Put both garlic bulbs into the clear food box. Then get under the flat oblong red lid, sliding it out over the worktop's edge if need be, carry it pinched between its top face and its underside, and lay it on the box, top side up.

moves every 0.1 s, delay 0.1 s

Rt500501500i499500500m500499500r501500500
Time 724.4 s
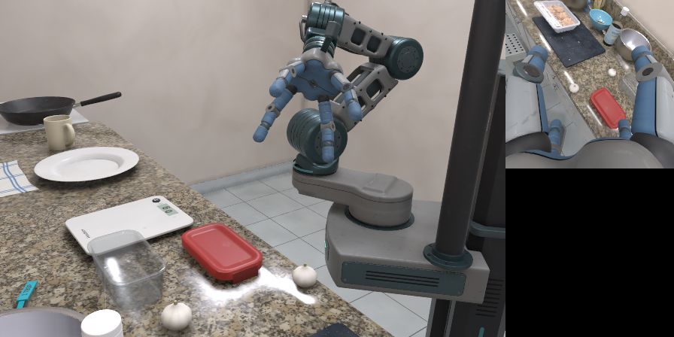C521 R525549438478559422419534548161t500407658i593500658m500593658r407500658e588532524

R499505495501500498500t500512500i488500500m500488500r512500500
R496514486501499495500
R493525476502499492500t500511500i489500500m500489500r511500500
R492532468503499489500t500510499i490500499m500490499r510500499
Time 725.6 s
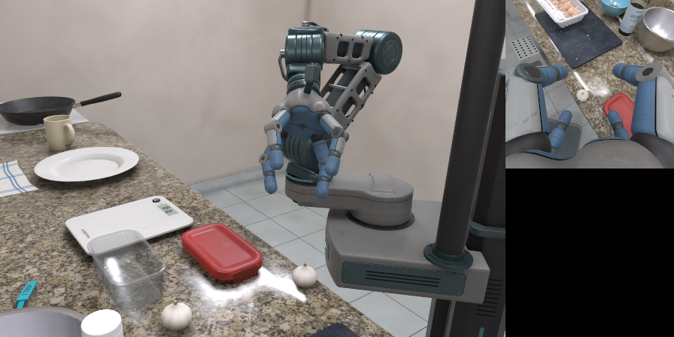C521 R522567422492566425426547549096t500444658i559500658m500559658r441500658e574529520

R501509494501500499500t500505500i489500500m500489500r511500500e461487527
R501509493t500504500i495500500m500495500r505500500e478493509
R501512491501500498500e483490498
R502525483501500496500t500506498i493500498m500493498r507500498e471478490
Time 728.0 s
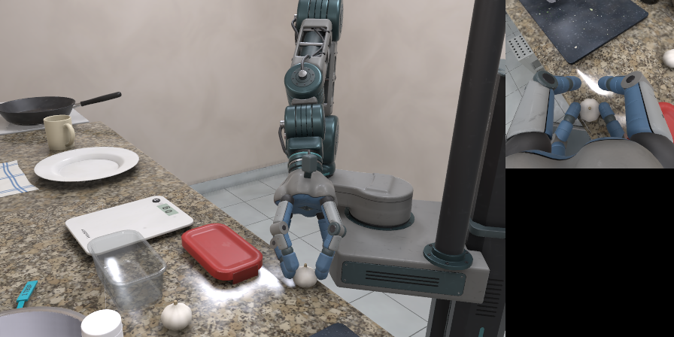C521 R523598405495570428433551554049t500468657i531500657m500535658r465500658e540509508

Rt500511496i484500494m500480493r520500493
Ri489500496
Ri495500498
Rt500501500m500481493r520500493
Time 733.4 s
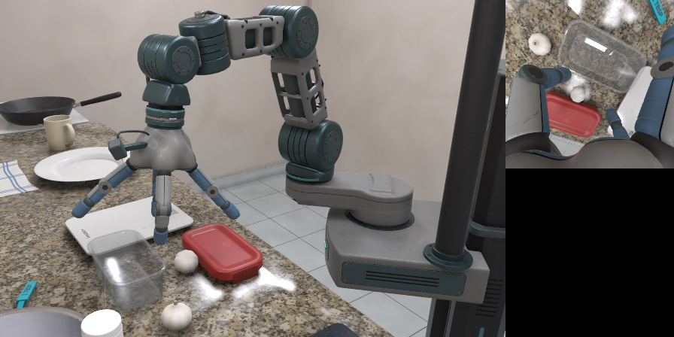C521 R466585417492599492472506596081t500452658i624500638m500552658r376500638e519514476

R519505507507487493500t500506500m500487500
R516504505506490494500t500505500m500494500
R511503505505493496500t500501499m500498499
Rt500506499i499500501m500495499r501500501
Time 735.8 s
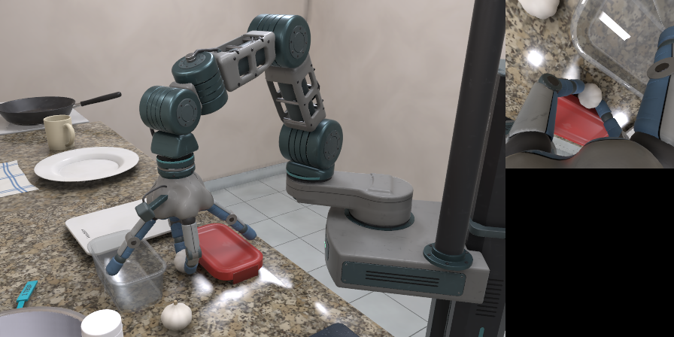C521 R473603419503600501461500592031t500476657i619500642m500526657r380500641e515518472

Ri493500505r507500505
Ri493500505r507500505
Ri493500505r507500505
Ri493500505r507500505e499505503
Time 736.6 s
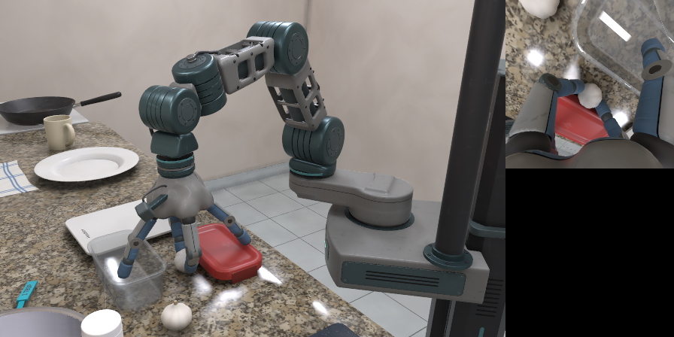C521 R473603419504600502461500592031t500476657i603500653m500525657r390500649e514523474

Re500514503
R500496500i496500502r507500504e501512504
R499485500e502504504
R498473499r507500504
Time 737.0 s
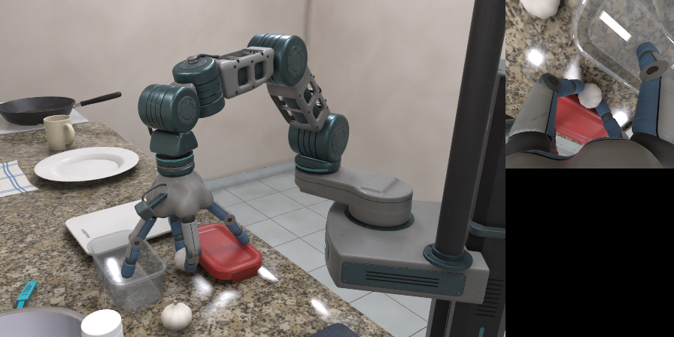C521 R473602419504600501461500592031t500476657i599500655m500525657r394500651e514527475

R496464496r506500503
R491462494501499501500t500506498m500491496r506500503e492503493
R484467491503498502500e485522483
R479476489505497503500
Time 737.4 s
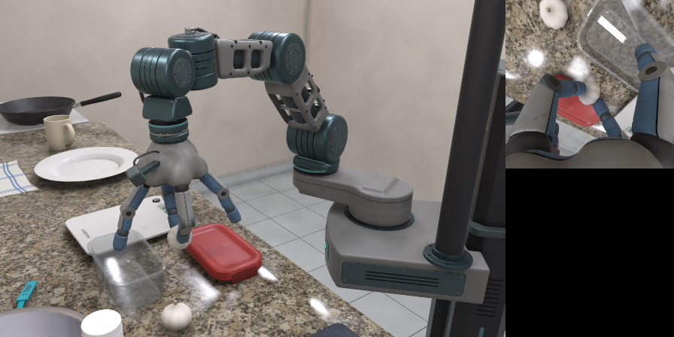C521 R470587418502600502460499592022t500479655i597500656m500520655r401500655e513526474

R475489487508494505500
R471501487511492507500
R469507488512491508500
R471508488512492509500e476528461
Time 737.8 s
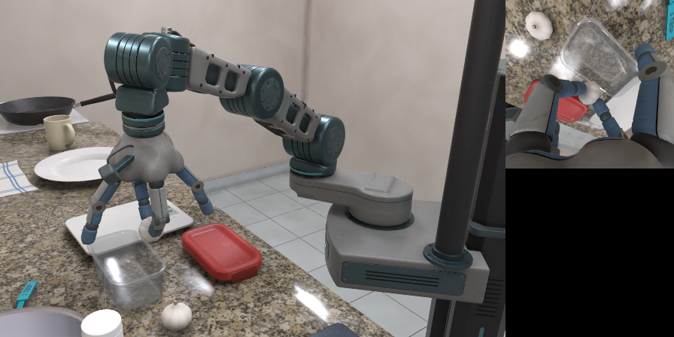C521 R459583413494599514453485587022t500479656i597500656m500520655r402500655e502540462

R477506490510493508500e483517468
R483505492507495505500e488509476
R491503497504497503500e493505486
R497501499
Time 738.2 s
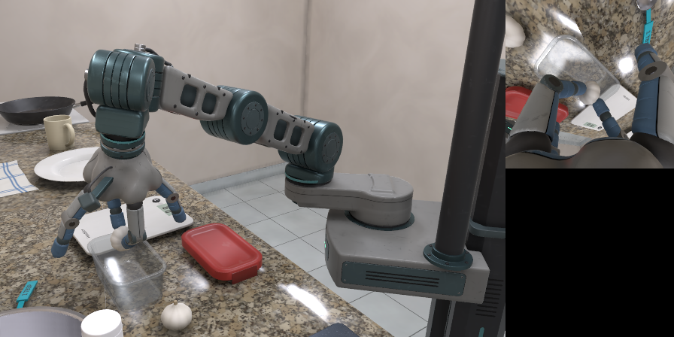C521 R450585410484595525447470579022t500479656i597500656m500520655r402500655e494548448

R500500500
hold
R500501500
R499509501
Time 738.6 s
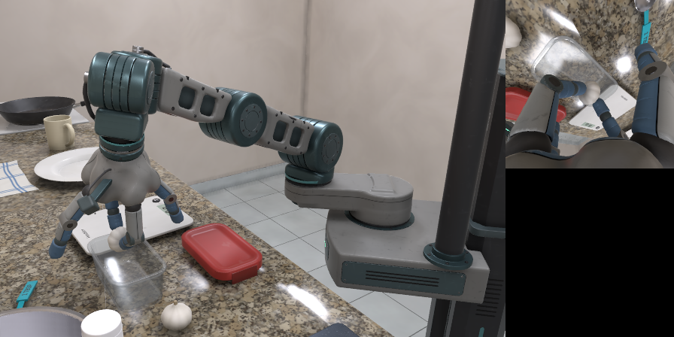C521 R449586409483595525447469579022t500479656i597500656m500520655r402500655e493548447

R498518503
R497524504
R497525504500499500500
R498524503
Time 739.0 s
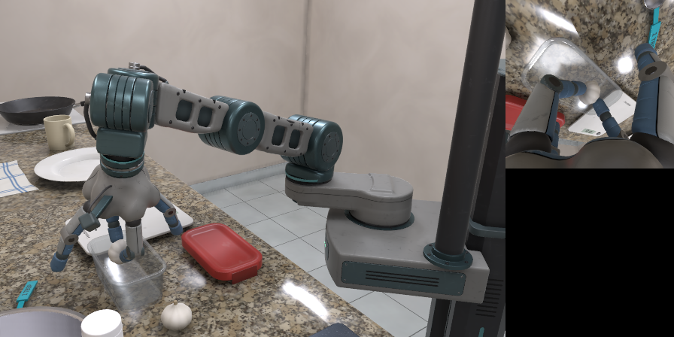C521 R449593411482595526447469579022t500479656i597500656m500520655r402500655e492552449

R498521503t500505498m500492497
R499513502t500502499m500497499
Rt500499500m500501500
Rt500497500m500503500
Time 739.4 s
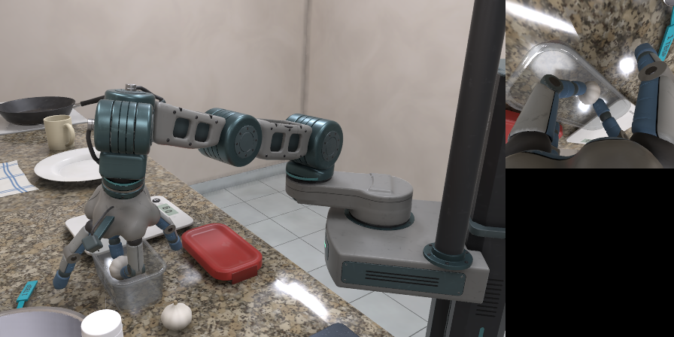C521 R448600412482595525446469578023t500479656i597500656m500521656r402500655e491558450

Rt500495500m500504499
Rt500490501i512500494m500509501r488500494
Ri515500492m500510501r482500489
R500500500i519500489m500507502r485500491
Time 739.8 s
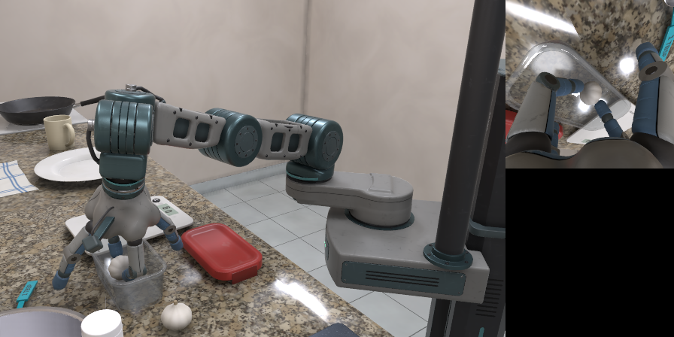C521 R448601412482595525446469578037t500472656i602500654m500527656r398500653e491558450

Rt500498501i516500489r486500490
Rt500499501i513500490r490500493
Rr492500494
Ri505500496r494500495
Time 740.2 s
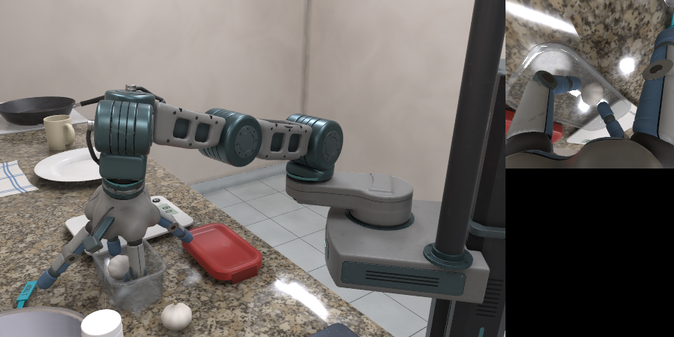C521 R448601411482595525446469578046t500468657i622500640m500533657r379500641e491558450

hold
R500498500r498500498
R501489499
R502478497
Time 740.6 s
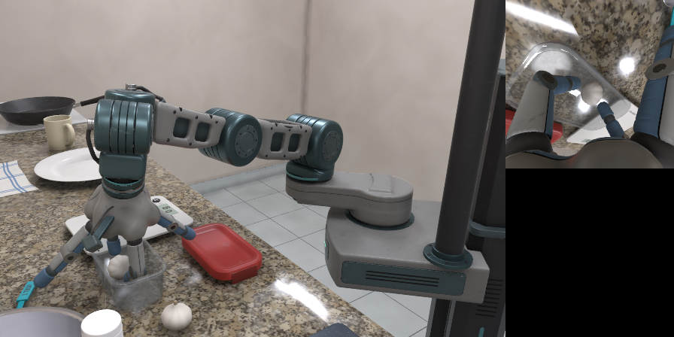C521 R448600411482595525446469578046t500468658i623500639m500533657r377500639e491558450

R505467495497500499500
R508462494494499499500
R510469495489499498500
R512482494485499497500
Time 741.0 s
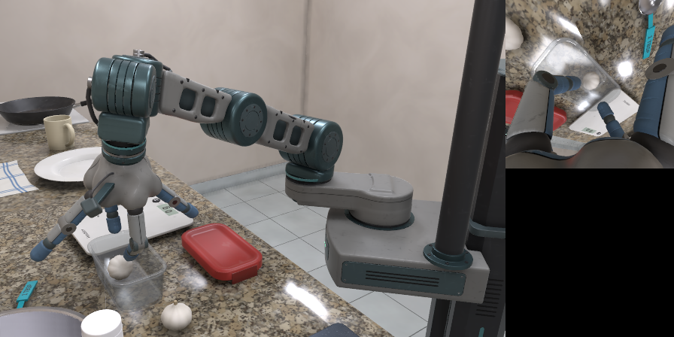C521 R450586409483597519445475580046t500468658i624500639m500533657r376500639e494549450

R512489495482500497500
R512491495481499497500
R512491495482499497500
R511492495483499497500
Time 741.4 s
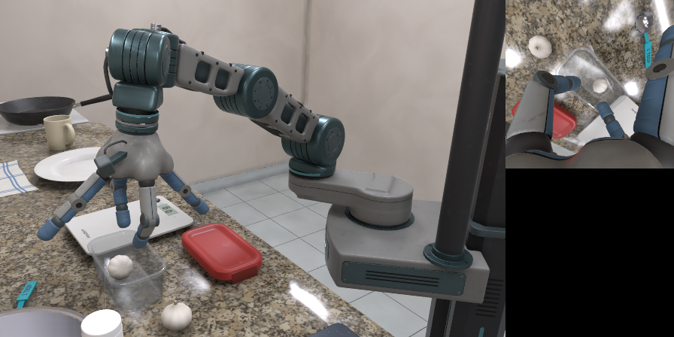C521 R456581406487599495444497583046t500468658i624500639m500532657r376500638e499540462

R510494496486499497500
R508495498489499498500
R504498499494500498500
hold
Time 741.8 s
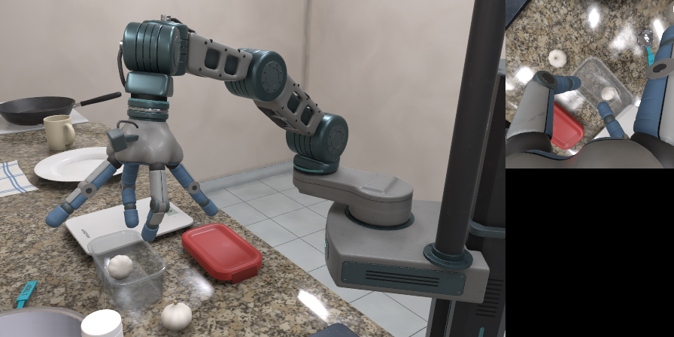C521 R459579404490597477443513581046t500468658i624500639m500532657r376500638e504534472

R500500499
hold
hold
Rt500492503i497500503m500507503r503500503
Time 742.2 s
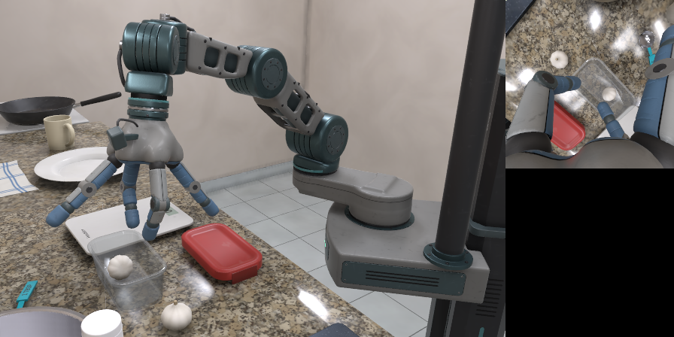C521 R459579404491597476443514581046t500468658i624500639m500532657r376500638e504532473

Rt500474505i488500509m500526505r512500509
Rt500453503i477500515m500542503r523500515
Rt500451498i474500516m500553498r526500516
Ri480500511m500541495r521500511
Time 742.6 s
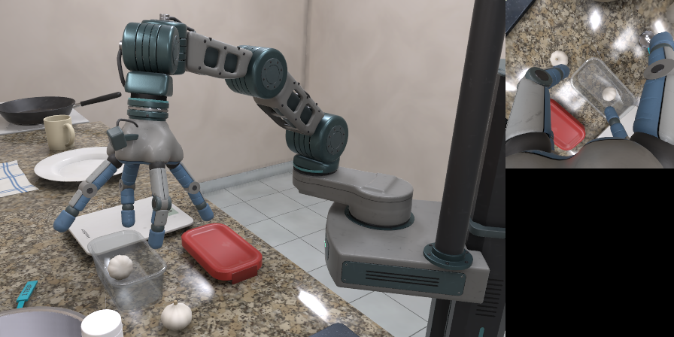C521 R459579404491597476443514581108t500434663i610500649m500560662r390500649e504532473

Rt500481495i488500506r512500506
Rm500510497
hold
hold
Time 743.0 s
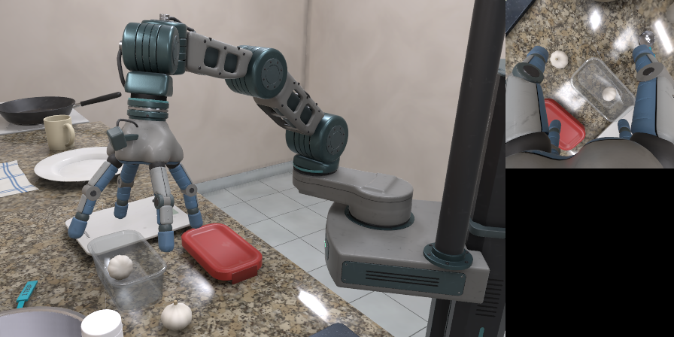C521 R459579404491597476443514581161t500407658i594500657m500593658r406500657e504532473

R500500500e503498501
Re508493503
Re511490504
Re512486504
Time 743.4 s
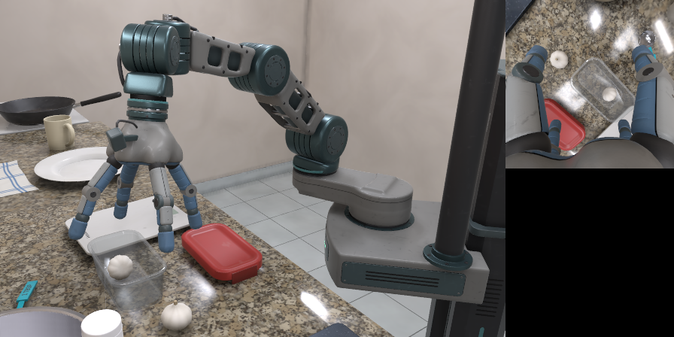C521 R459579404491597476443514581161t500406657i594500657m500593657r407500657e505531474

Re511484503
Re510481501
Re509481500
R500500500500500501500t500503500i496500500m500496500r504500500e509483499
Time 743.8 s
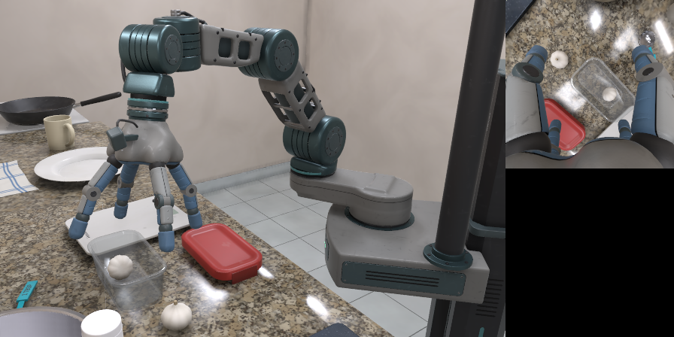C521 R459579404491597476443515581161t500406657i594500657m500593657r407500657e509524474

R503499497498502502500t500512500i488500500m500488500r512500500e511488502
R507497494495505503500t500512500i488500500m500488500r512500500
R511496490492508505500t500511500i489500500m500489500r511500500
R513495487490511506500t500511500i489500500m500489500r511500500
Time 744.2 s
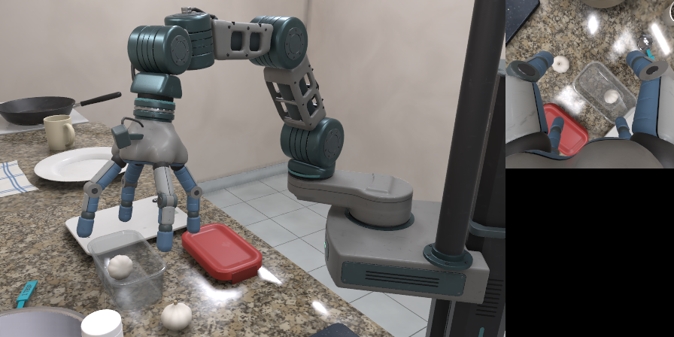C521 R462578401485594471448518584143t500419658i582500658m500581658r419500658e516518477

R514495485489513506500t500512500i489500500m500489500r511500500
R515495485488513507500t500511500i489500500m500489500r511500500
R515495485488513507500t500511500i489500500m500489500r511500500
R515495485489513507500t500512500i489500500m500489500r511500500
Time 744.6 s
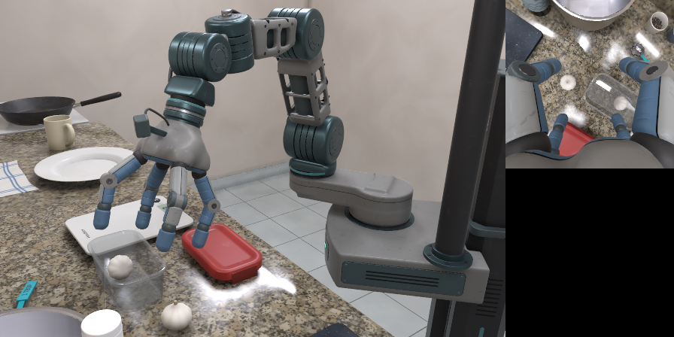C521 R467576394470586460462528588118t500432658i569500658m500569658r431500658e525515482

R515496484489512507500t500511500i489500500m500489500r511500500
R515496485488512507500t500511500i489500500m500489500r511500500
R514500487488513507500t500512500i489500500m500489500r511500500
R512507489488513506500t500510500i488500500m500488500r512500500
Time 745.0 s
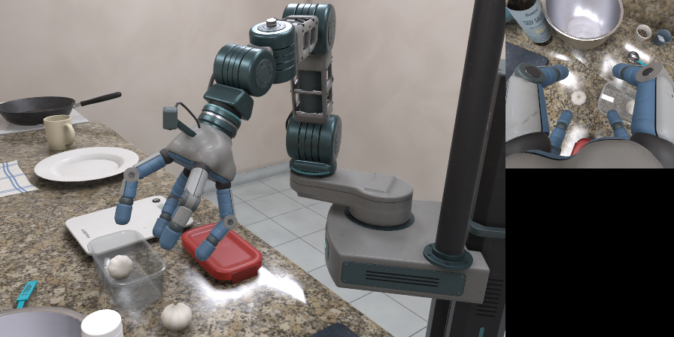C521 R472574389455577454474539589095t500445658i558500658m500558658r442500658e530513483

R510516492489513505500t500505500i490500500m500495500r510500500
R507523496489512504500t500503500i495500500m500495500r505500500
R505523498490510503500t500503499i497500499m500497499r503500499
R504518500493507503500t500507498i493500498m500491498r507500498
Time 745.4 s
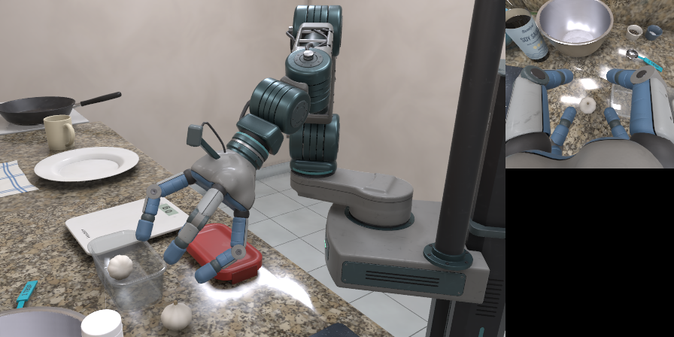C521 R475581386442565451487552585079t500452658i549500658m500550658r452500658e534514480

R503511500496504502500t500501500i498500500m500497500r502500500
hold
Rt500497501r498500501
Ri501500500m500501500
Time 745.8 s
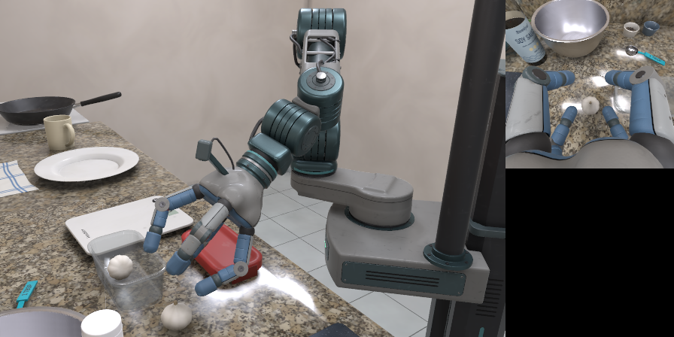C521 R476585385438561451490556582073t500454657i546500658m500546658r454500658e536515478

R499500500
R497507499
R495515497
R493521495
R493524495
